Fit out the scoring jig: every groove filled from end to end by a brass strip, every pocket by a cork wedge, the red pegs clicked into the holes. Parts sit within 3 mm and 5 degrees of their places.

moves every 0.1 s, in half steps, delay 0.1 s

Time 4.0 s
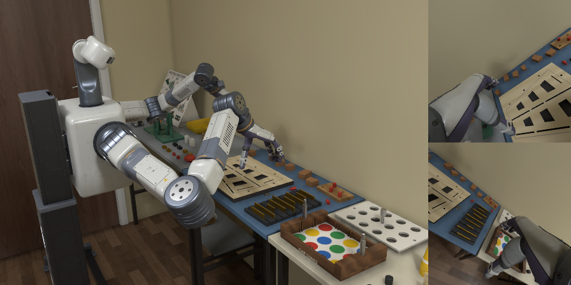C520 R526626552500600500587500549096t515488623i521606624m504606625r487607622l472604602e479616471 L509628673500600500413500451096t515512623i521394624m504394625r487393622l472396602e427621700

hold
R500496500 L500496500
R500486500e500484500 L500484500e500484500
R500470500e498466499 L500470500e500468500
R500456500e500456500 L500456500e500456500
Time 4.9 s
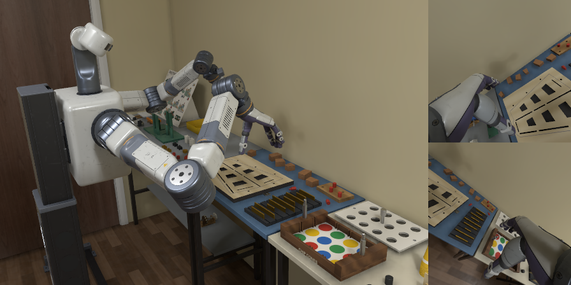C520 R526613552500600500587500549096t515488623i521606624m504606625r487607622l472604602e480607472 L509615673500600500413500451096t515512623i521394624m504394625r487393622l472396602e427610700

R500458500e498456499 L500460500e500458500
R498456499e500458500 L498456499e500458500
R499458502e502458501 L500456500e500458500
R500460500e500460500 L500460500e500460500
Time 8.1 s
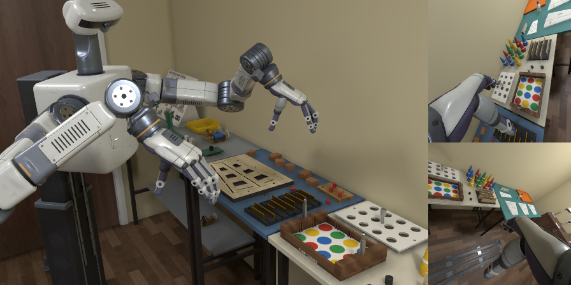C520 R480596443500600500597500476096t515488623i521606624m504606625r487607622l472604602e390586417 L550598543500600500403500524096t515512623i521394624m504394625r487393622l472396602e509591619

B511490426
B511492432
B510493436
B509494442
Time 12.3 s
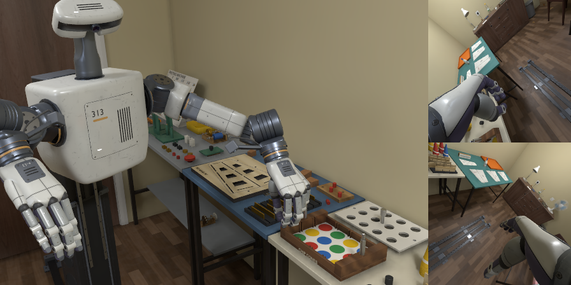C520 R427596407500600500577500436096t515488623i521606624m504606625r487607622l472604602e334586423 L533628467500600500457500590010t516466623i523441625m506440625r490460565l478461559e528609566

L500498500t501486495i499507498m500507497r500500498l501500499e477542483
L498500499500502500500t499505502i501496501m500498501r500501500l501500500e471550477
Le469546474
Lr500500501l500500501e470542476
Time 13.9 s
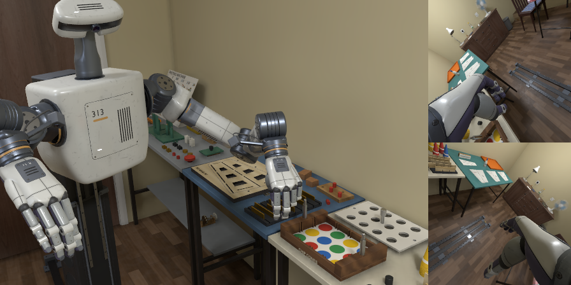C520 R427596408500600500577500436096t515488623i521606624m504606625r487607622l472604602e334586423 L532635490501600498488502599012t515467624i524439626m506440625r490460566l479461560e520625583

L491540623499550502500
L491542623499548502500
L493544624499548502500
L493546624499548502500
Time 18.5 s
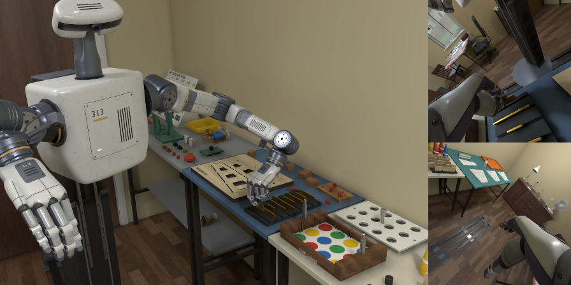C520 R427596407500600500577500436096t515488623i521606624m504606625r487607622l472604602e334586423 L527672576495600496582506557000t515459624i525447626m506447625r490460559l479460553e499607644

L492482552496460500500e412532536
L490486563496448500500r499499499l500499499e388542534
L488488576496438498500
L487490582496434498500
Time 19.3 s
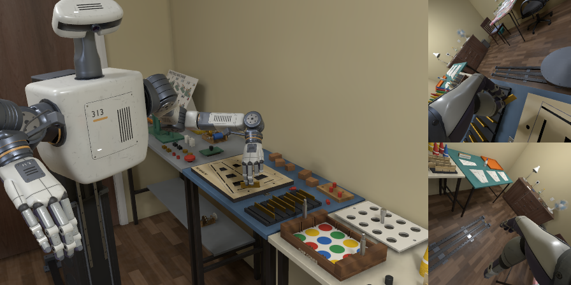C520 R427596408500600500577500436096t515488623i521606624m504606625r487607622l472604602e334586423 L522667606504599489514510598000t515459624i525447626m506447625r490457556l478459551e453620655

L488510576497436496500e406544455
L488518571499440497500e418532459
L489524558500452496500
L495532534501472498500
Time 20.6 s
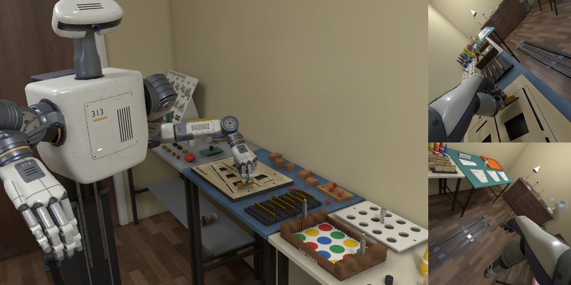C520 R427596407500600500577500436096t515488623i521606624m504606625r487607622l472604602e334586423 L520676625510599491460513591000t515459624i525447626m506447625r490457556l478459551e428631643

L496508498
L495506497
L498506499498500504500
L502508501495500509500
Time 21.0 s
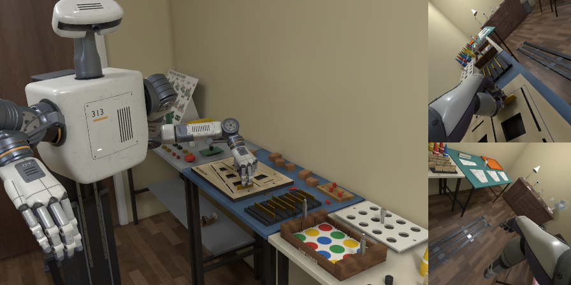C520 R427596407500600500577500436096t515488623i521606624m504606625r487607622l472604602e334586423 L519678624509599490460513591000t515459624i525447626m506447625r490457556l478459551e428631643

L504510502494500511500
L504510502494500511500
L502508501
Lt510451464i490530482
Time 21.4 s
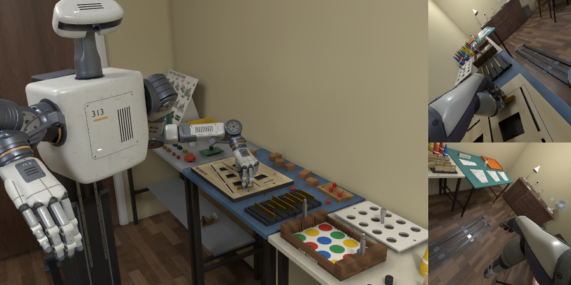C520 R427596408500600500577500436096t515488623i521606624m504606625r487607622l472604602e334586423 L519680624503599486459514590000t515459624i525447626m506447625r490457556l478459551e432631644

L500502500
hold
Lt507460476i493523488m499518488
Lt502485495i497508497m500507497
L500500500t500501500i500499500m500499500
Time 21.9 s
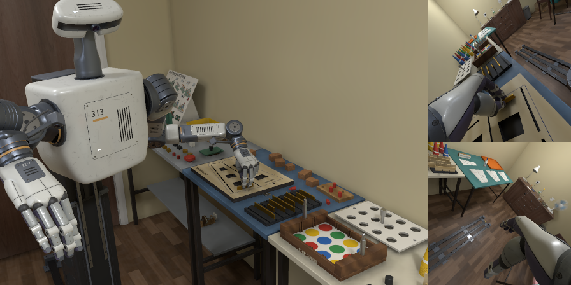C520 R427596407500600500577500436096t515488623i521606624m504606625r487607622l472604602e334586423 L519680624502599486459514590000t515459624i524447626m506446625r490457556l478459551e432631644

Lt500503500i500497500m500497500
L499498502t500504499i500495500m500495500
L499492502t500508499i501490499m500491500r500502504l501501504
L500482500500498500500t501507500i500494499m500493500r500501503l500501503
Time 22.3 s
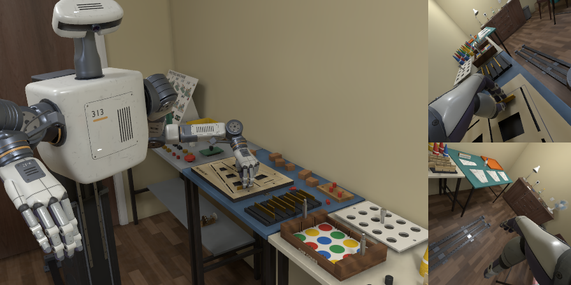C520 R427596407500600500577500436096t515488623i521606624m504606625r487607622l472604602e334586423 L519680625502599486459513590005t514463624i524443626m506442625r490457556l478459551e432631644

L509466496500492500500t501504500i499497499m500499500r500502507l501502506
L521456491502482501500t500500501i499501500r500500504l500501503
L541460484502464501500r500500504l500500503
L561472477503448499500r500500502l500500502
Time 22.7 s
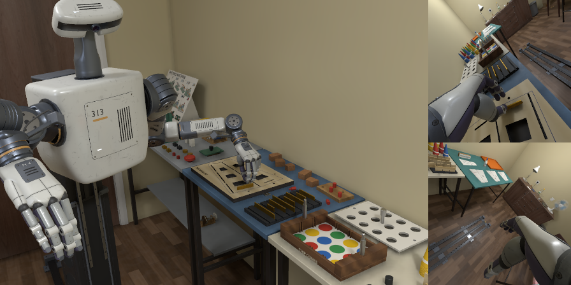C520 R427596407500600500577500436096t515488623i521606624m504606625r487607622l472604602e334586423 L522672623503599487450512586014t515468624i524439625m506439625r490459562l478461557e432630645

L572482473503438499500t500499500r500500502
L570490472504436500500l501500502
L570492472504436502500r500500502
L573494472502438501500r500501501l501500501e542544466
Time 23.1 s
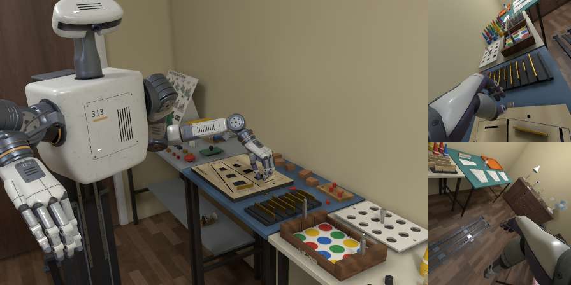C520 R427596407500600500577500436096t515488623i521606624m504606625r487607622l472604602e334586423 L537669618507599492418510556012t515467624i524439626m506440625r490459565l478461559e434634642

L573496472503438499500r500501501e554554452
L573498472504436502500e561556443
L572500473504436502500e574554436
L572502473502436501500
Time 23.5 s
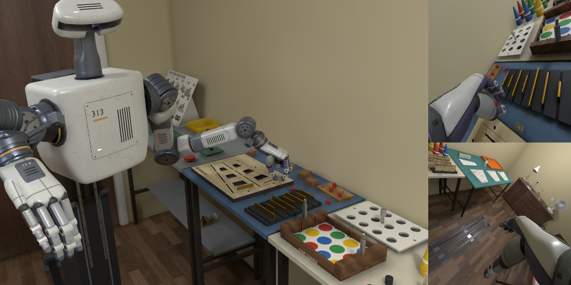C520 R427596407500600500577500436096t515488623i521606624m504606625r487607622l472604602e334586423 L553668612508600497401509513012t515467624i524439626m506440625r490460566l479461559e445644633

L572506473501436503500
L573508472503436504500
L569512474503440504500
L560518478501448503500
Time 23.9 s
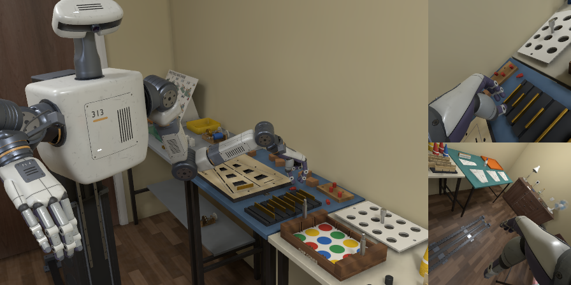C520 R427596407500600500577500436096t515488623i521606624m504606625r487607622l472604602e334586423 L568669606507600501406507467012t515467624i524439626m506440625r490460566l479461559e464653617

L538526485502466501500
L518530492502484501500
L505520498
L500506500500498500500
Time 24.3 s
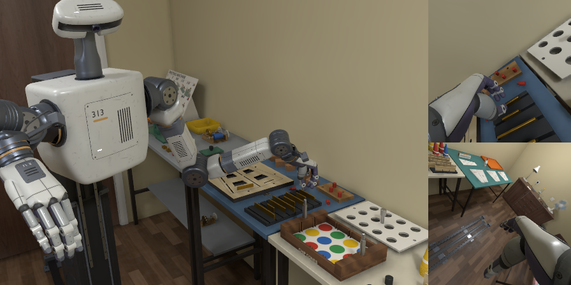C520 R427596407500600500577500436096t515488623i521606624m504606625r487607622l472604602e334586423 L575674604505600503415506448012t515467624i524439626m506440625r490460566l479461559e474655605

hold
hold
L500508500
L499516502
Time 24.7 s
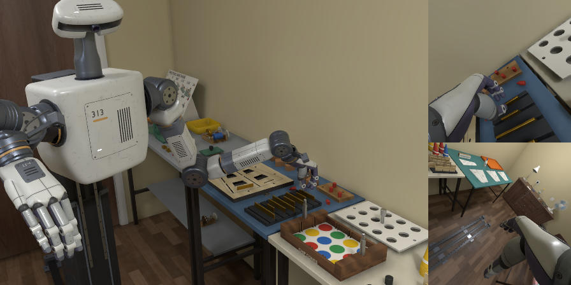C520 R427596407500600500577500436096t515488623i521606624m504606625r487607622l472604602e334586423 L575675603505600503415506447012t515467624i524439626m506440625r490460566l479461559e474655605

L499522502
L501520503
L500516500
L500514500
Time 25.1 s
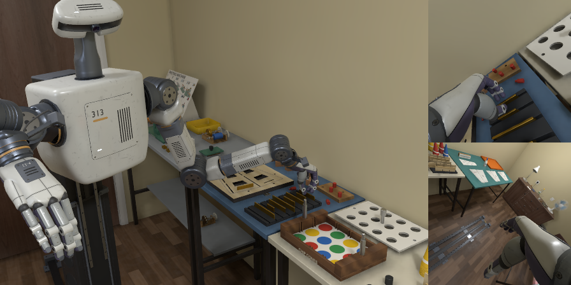C520 R427596407500600500577500436096t515488623i521606624m504606625r487607622l472604602e334586423 L575678604505600503415506447012t515467624i524439626m506440625r490460566l479461559e473655605

hold
hold
hold
Lt500495500i500506500m500504500
hold
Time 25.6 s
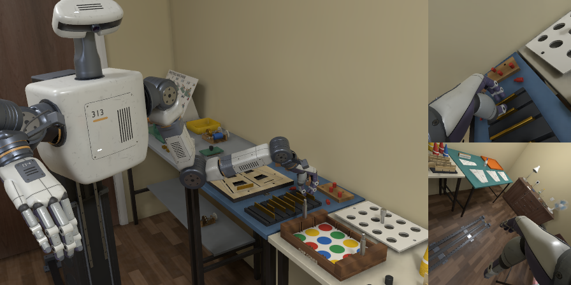C520 R427596407500600500577500436096t515488623i521606624m504606625r487607622l472604602e334586423 L575680604505600503415506447012t515467624i524439626m506440625r490460566l479461559e472656604

Lt500495500i500506500m500504500
Lt500495500i500506500m500505500
Lt500495500
Lt500500499i499502499m500505500
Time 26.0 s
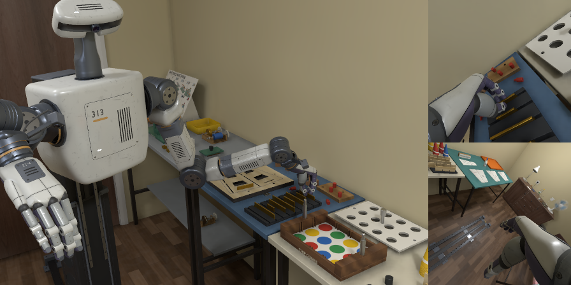C520 R427596407500600500577500436096t515488623i521606624m504606625r487607622l472604602e334586423 L575680604505600503415506447001t515462625i525446626m506445625r490460566l479461559e472656604

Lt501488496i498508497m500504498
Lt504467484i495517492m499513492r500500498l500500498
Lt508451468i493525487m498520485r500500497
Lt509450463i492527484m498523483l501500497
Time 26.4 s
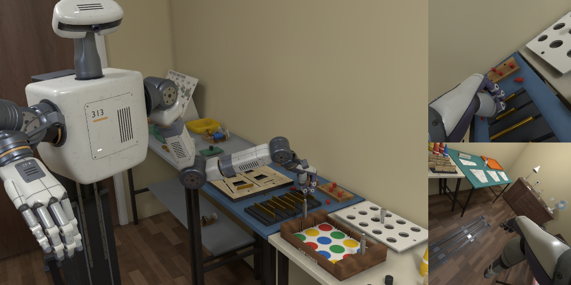C520 R427596407500600500577500436096t515488623i521606624m504606625r487607622l472604602e334586423 L575680604505600503415506447000t514460624i523447626m506447625r490460565l479461558e472656604

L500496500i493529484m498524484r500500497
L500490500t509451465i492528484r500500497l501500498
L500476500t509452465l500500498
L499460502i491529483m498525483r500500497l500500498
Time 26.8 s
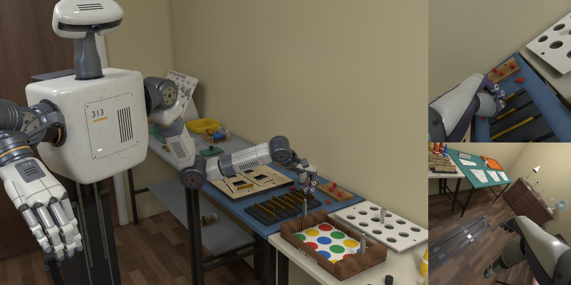C520 R427596407500600500577500436096t515488623i521606624m504606625r487607622l472604602e334586423 L575679604505600503415506447000t515459624i524447626m506446625r490460561l479461556e473656604

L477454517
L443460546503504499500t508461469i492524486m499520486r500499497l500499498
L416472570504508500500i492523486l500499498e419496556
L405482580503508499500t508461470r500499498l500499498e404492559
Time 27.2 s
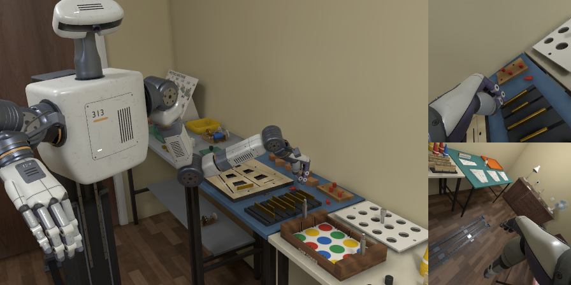C520 R427596407500600500577500436096t515488623i521606624m504606625r487607622l472604602e334586423 L567670610506600504414507449000t515449620i524452624m505451623r490459558l479460553e469655608

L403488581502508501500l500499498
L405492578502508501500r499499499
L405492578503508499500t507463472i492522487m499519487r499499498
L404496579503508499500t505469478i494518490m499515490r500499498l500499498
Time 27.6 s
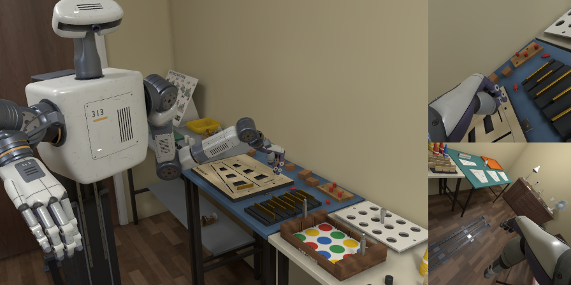C520 R427596407500600500577500436096t515488623i521606624m504606625r487607622l472604602e334586423 L547668628506600506411508455000t515449620i524452624m505451623r490458557l478459551e448653619

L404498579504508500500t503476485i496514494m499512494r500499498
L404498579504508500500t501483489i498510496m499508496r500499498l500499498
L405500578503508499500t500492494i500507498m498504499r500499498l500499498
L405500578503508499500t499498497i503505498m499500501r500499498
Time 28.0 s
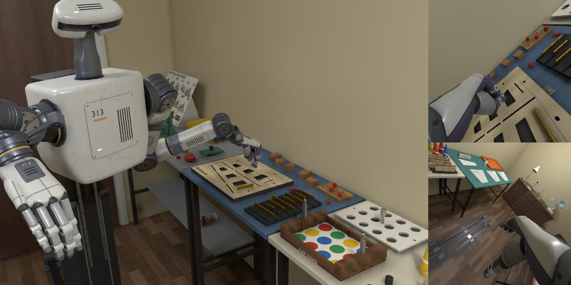C520 R427596408500600500577500436096t515488623i521606624m504606625r487607622l472604602e334586423 L526667645507599508409510460000t515449620i525451625m504452623r490457554l478458549e424645624

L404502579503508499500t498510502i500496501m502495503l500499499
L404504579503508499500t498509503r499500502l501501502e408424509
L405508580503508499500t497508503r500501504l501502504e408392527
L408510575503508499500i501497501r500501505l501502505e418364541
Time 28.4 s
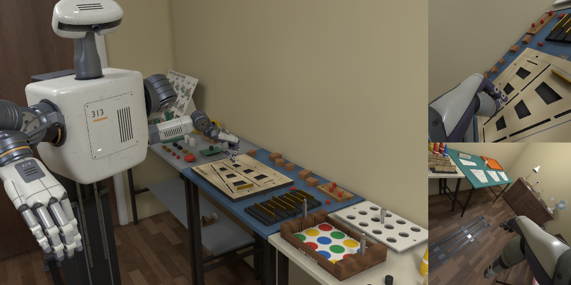C520 R427596407500600500577500436096t515488623i521606624m504606625r487607622l472604602e334586423 L506667662509599510406511466000t515449618i525451625m505452623r490457554l478457549e403632626

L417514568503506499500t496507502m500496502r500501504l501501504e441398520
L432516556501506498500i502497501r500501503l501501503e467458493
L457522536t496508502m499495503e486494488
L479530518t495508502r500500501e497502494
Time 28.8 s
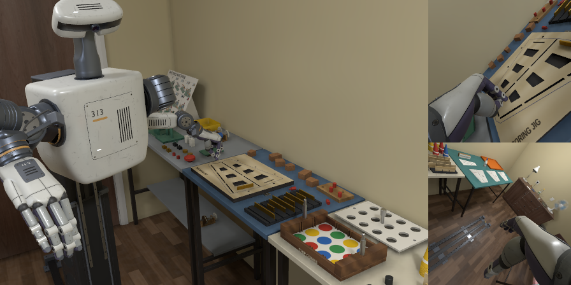C520 R427596408500600500577500436096t515488623i521606624m504606625r487607622l472604602e334586423 L490670676510599510405513471000t516449618i526451626m505452624r490459559l479459554e390612630

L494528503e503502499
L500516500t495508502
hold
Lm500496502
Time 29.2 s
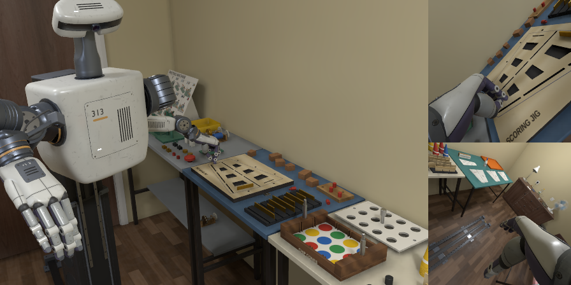C520 R427596408500600500577500436096t515488623i521606624m504606625r487607622l472604602e334586423 L489675677510599510405513471000t515451618i527449626m504452624r490458560l479460554e390612629

hold
L514498487t495507502i500499500m499496501r500500501l500500501e504502505
L539496467499498502500t495511503i502495501m499492502r500500502l500500502e514508512
L567494445499494502500t495516503i502489502m500488502r500499503l500501504e528532511
L587492429497492501500t497514502i502485503m500490501r500499503l500501504e551584487
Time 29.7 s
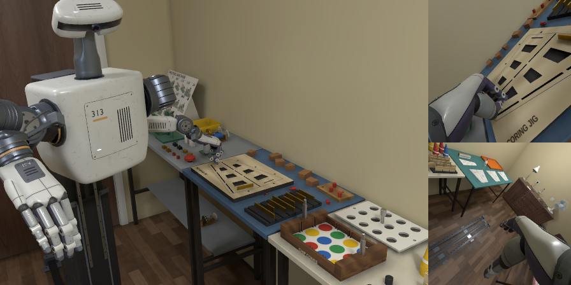C520 R427596407500600500577500436096t515488623i521606624m504606625r487607622l472604602e334586423 L492674674509599510405512471000t513456619i527449626m503448625r490458561l479460555e391613631

L596490421497492501500t500508501i501488502m501494500r500500502e568606476
L597490419497492501500t502503501i500492501e580596483
L598490422497492501500t502500502i499496500m501500500r500501501e585568504
L598492422497490501500t502499502i498496500m501500500e594558508
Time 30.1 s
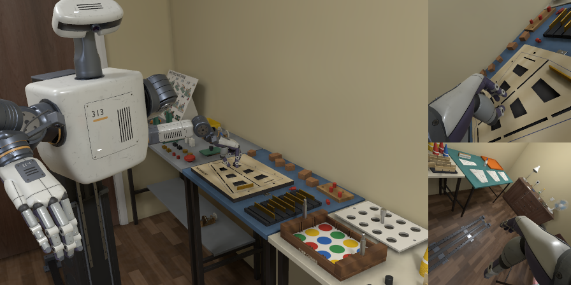C520 R427596407500600500577500436096t515488623i521606624m504606625r487607622l472604602e334586423 L511673657508599509407511465015t511469621i527439628m504438626r490458564l478461559e404631628

L597492419497492501500t502499501i499496499r500501501
L597494419497492501500i499496499m501500499
L597494419497492501500t501499500r500501501
L600494418497492501500i499502498
